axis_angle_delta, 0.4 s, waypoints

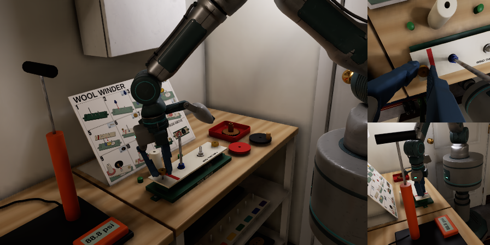R 452 382 76, -6 -11 -99, -46 -88 12, 23. Base. Camera -129 870 517, 66 -65 -37, -71 -70 -6

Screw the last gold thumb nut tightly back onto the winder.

position: 0.0 -0.1 -0.3; gripper: 1.1
base: 0.0 0.0 0.0
